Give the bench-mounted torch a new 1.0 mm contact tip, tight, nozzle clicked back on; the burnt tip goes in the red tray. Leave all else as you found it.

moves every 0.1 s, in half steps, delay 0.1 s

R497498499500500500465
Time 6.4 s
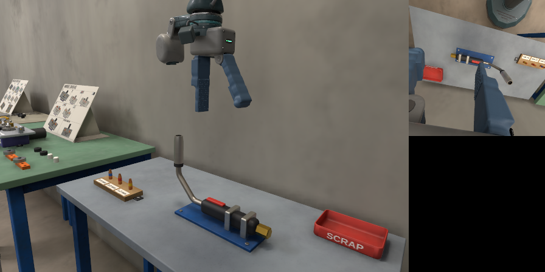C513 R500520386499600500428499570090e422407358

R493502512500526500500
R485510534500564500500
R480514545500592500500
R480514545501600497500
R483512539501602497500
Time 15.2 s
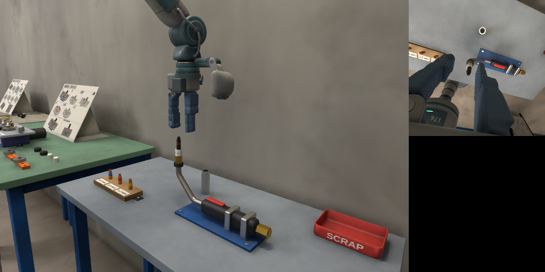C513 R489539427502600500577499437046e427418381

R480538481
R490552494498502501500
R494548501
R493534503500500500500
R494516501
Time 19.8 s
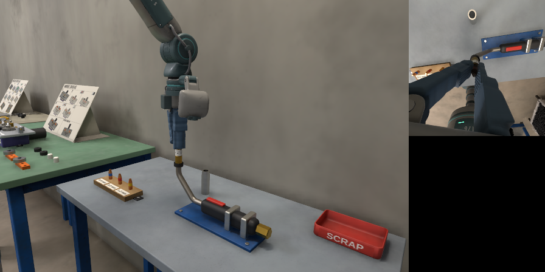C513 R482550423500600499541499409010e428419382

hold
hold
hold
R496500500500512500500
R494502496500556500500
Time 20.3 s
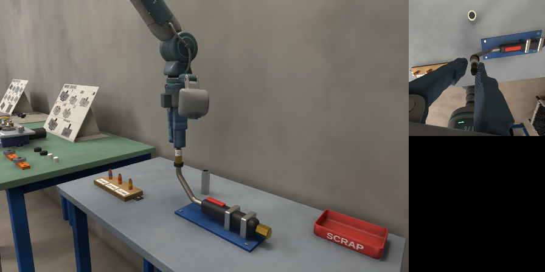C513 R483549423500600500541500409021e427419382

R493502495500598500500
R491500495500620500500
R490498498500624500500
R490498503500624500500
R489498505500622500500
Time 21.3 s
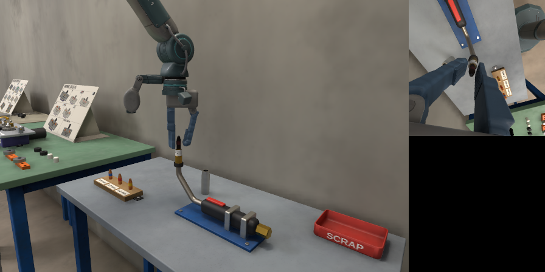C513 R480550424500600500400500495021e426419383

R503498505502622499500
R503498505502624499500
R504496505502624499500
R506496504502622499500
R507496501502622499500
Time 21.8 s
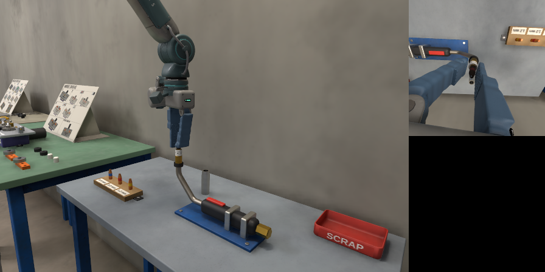C513 R481550426500600500452500588021e427419383

R506498499502624499500
R507498497502624499500
R506498495502622499500
R505498493500622500500
R503498492500622500500
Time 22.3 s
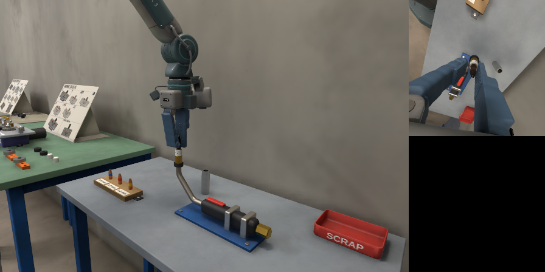C513 R483550426500600501558499581021e428420383

R501498493499624498500
R498496492501624497500
R498496492501622497500
R496498491500622500500
R492498493500612500500
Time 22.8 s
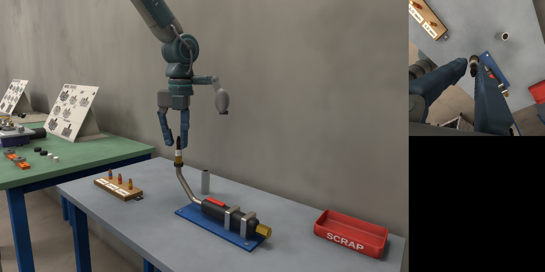C513 R484550424501600500598499482021e428420382

R494498496500568500500
R496496500500524500500
hold
hold
R497498499500498500479
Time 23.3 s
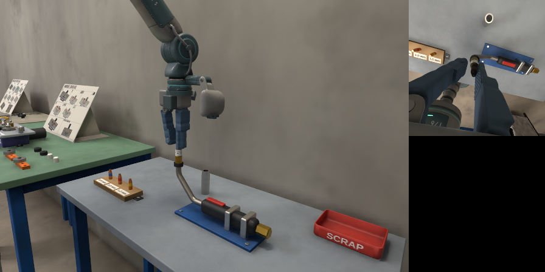C513 R483550423500600500576500435021e428419382

hold
hold
hold
hold
hold
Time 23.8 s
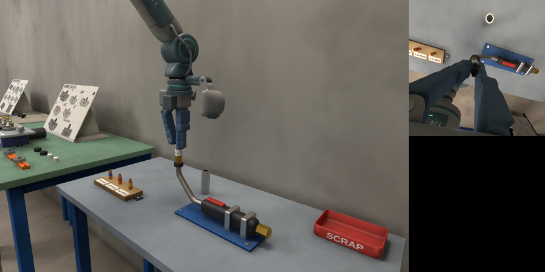C513 R483550423500600500576500435011e428419382

R499498498500490500500
R498498501500446500500
R499496503500402500500
R498496505500380500500
R498496505500378500500
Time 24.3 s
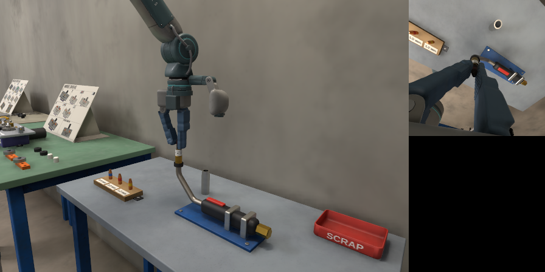C513 R484550424501600500594499467010e428419382

R495496504500376500500
R494496505500376500500
R493496503498378501500
R491496504498378501500
R490496503498376501500
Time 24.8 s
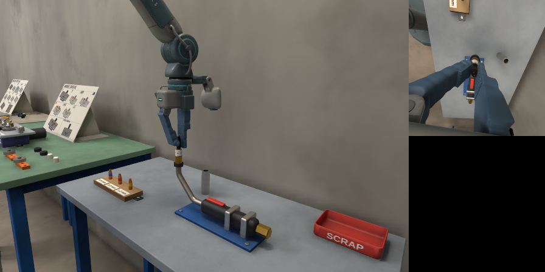C513 R484550425501600501578499563010e428420383

R489496501498376501500
R488496499498378501500
R489496496498378501500
R489496496498378501500
R488496494498378501500
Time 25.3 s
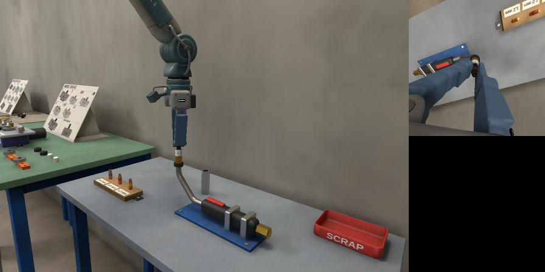C513 R482550426500600501478499597010e427419383

R490496494498376501500
R492496493497376499500
R494496492497378499500
R496496491497378499500
R496496491497378499500
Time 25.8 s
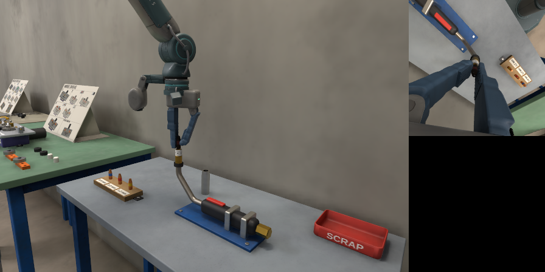C513 R481550425499600501401499511010e427419382

R497496490497376499500
R500496491497376499500
R501496493497378499500
R502496495499378498500
R502494495499376498500
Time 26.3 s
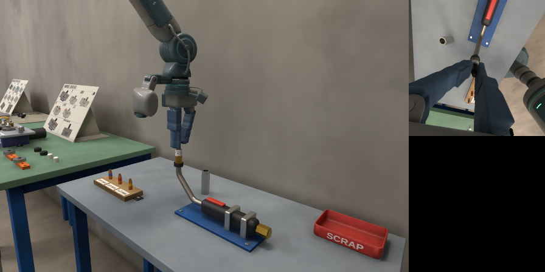C513 R481550423499600500438499421010e427419382

R503494496499376498500
R504492498499388498500
R501492497499432498500
R499492498
hold
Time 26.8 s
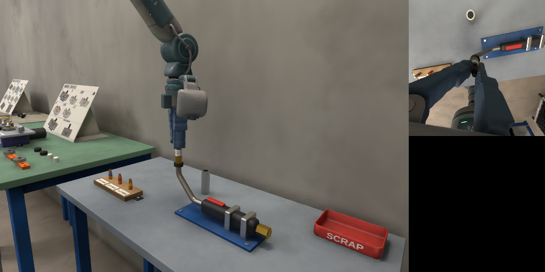C513 R483550423499600499540499408010e428419382

hold
R497492499501500497511
hold
hold
R498496501500502500500
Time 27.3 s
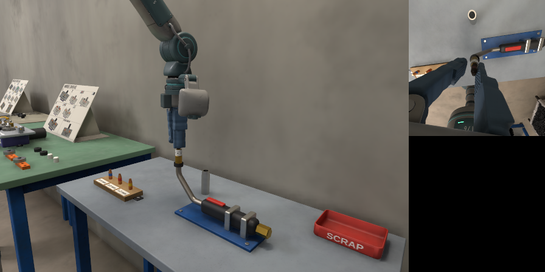C513 R483550423500600499542499409022e427419382

R497498499500512500500
R496500497500556500500
R495502494500600500500
R491502495500620500500
R490500498502622499500
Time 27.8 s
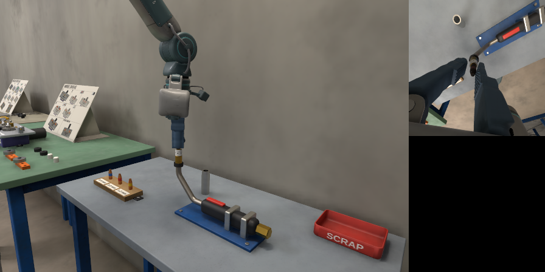C513 R482550422500600499494499400021e427419382

R490498503502624499500
R491496504500624500500
R493496508500622500500
R493498508500622500500
R495498507500624500500
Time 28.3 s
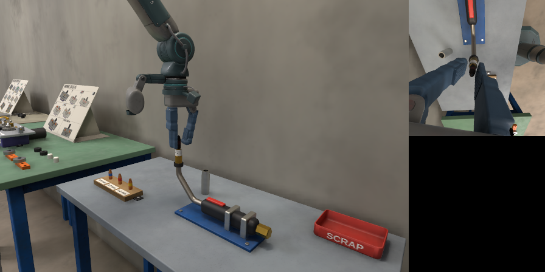C513 R480550423500600500408500462021e426418382

R497498508502624499500
R502498508502622499500
R501498506502622499500
R503496505502624499500
R504496505502624499500
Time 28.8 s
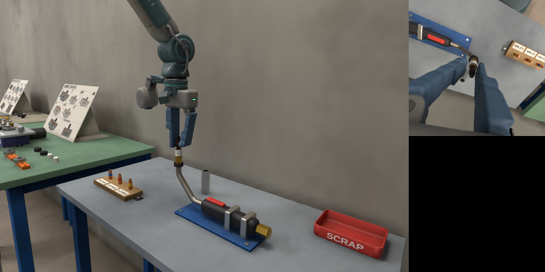C513 R480550425500600500426500567021e427419383

R508498503502622499500
R507498501502622499500
R506498499502624499500
R505496497502624499500
R506498495502622499500
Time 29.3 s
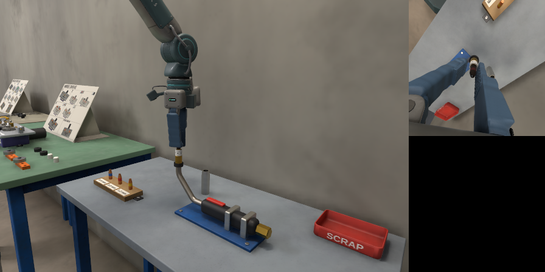C513 R483550426500600501529499596021e428420383

R505498493500622500500
R503498492500624500500
R501496493499624498500
R500496491499622498500
R497498490499622498500
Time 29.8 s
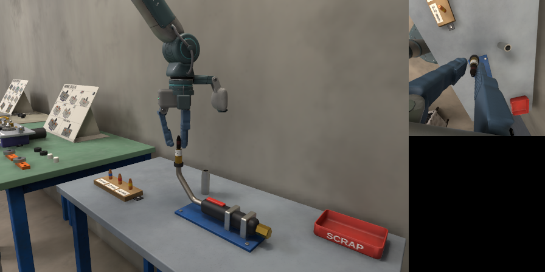C513 R484550424500600500599500516021e428420383

R494498492500622500500
R493498495500612500500
R494496496499568498500
R496498497499524498500
hold
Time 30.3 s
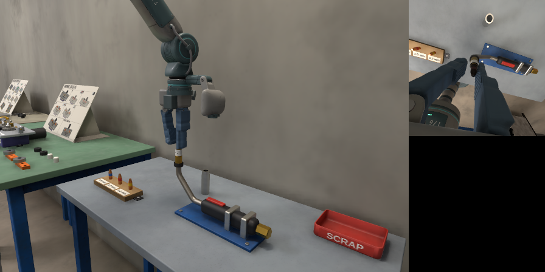C513 R483550423501600499576499435021e428419382

hold
R497496499500500500479
hold
hold
hold
hold
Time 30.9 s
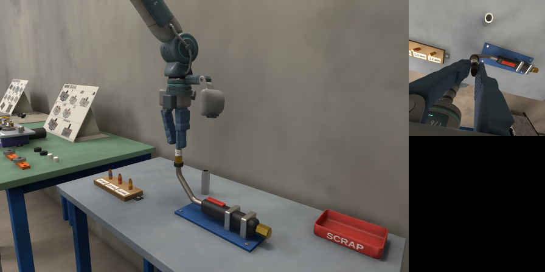C513 R483550423500600499576499435011e428419382

hold
R500498500500488500500
R501498502500444500500
R500498504501402502500
R500498504501380502500
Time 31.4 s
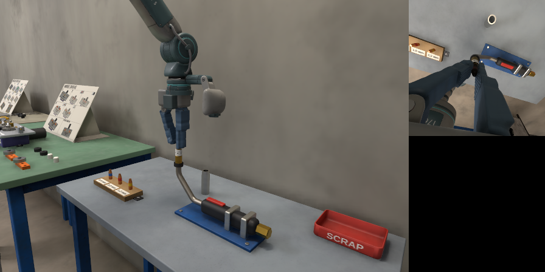C513 R483550423501600499581499441010e428419382

R498496505500378500500
R496496506500378500500
R495496504500376500500
R494496505498376501500
R491496504498378501500
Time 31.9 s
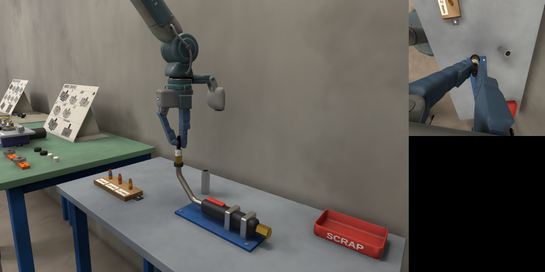C513 R484550424501600500590499543010e428419382

R490496503498378501500
R489496501498376501500
R489496501498376501500
R488496499498378501500
R489496496498378501500
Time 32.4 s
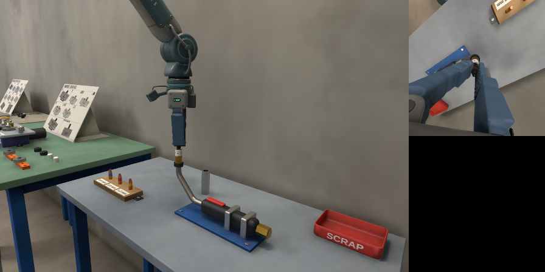C513 R483550426500600501488499599010e427419383

R488496494498378501500
R490496494497376499500
R492496493497376499500
R491496491497378499500
R493496490497378499500
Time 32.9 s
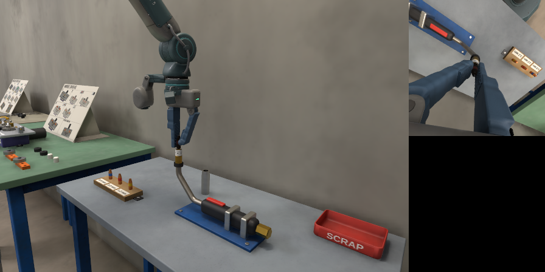C513 R481550425499600501405499532010e427419382

R496496491497376499500
R497496490497376499500
R500496491497378499500
R501496493499378498500
R501496493499378498500
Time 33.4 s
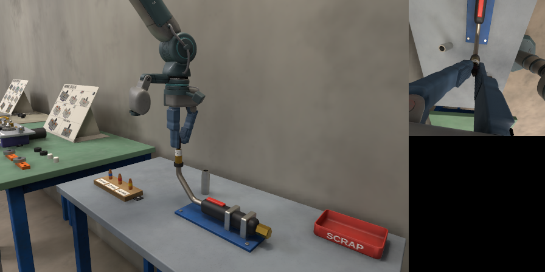C513 R481550424498600500430499429010e427419382

R504494494499378498500
R505494496499376498500
R504492498501388497500
R502492499501432497500
R499492498501476497500
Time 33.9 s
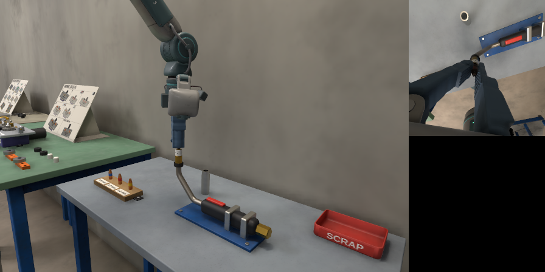C513 R482550423499600499531499405010e427419382

hold
hold
R497492499502500499511
hold
hold
hold
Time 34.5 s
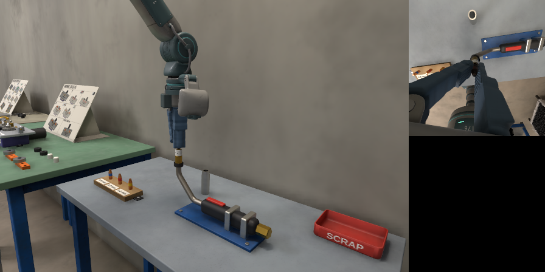C513 R482550423500600499541499409013e427419382

R497498499500512500500
R496502497500556500500
R496504495500600500500
R491502495500620500500
R490498498500622500500
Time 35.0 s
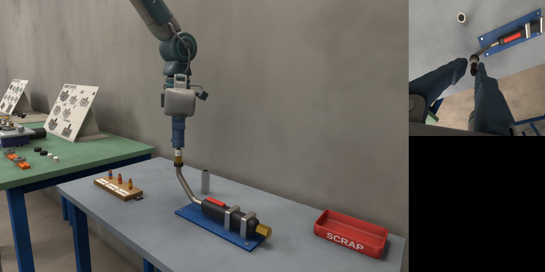C513 R482550422500600499505499400021e427418382

R490496503500622500500
R491498504500624500500
R492498506502624499500
R493498508502624499500
R495498509500622500500
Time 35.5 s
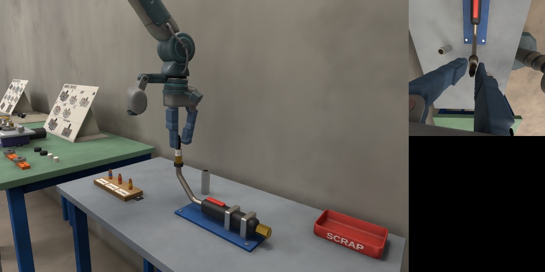C513 R480550423499600500412499452021e426418382

R497498508500622500500
R499498507502624499500
R501496506502624499500
R504496505502622499500
R507498505502622499500
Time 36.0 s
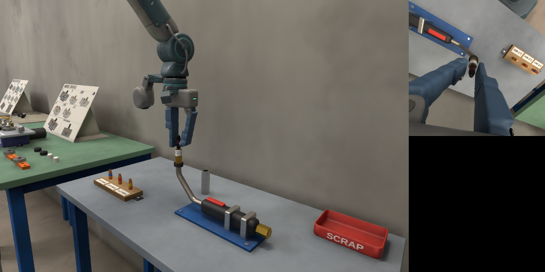C513 R480550425500600500419500559021e426419383

R506498504502624499500
R507496501502624499500
R506496499502622499500
R505498497502622499500
R505498496500624500500
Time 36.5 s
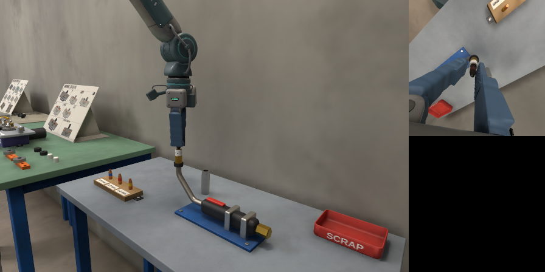C513 R483550426500600501517499598021e427420383

R505498493500624500500
R505498491499622498500
R502498490501622497500
R498496492501622497500
R497496493500622500500
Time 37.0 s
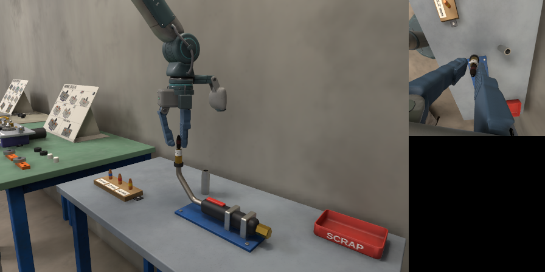C513 R484550425500600500596500527021e428420382

R494498492500624500500
R494498492500612500500
R494496496500568500500
R497496499500524500500
hold
